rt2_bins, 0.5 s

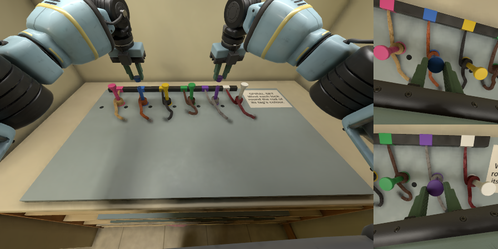R 717 -168 954, 21 4 -98, 22 -97 0, 30. L 734 177 954, 21 0 -98, -3 -100 -1, 30. Base. Head -3 47. Camera 228 -5 1195, 68 -4 -73, -5 -100 0

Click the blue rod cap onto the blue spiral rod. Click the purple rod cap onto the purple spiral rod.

0 123 129 114 128 128 128 254 122 128 115 128 128 128 254 128 128 128 128 128
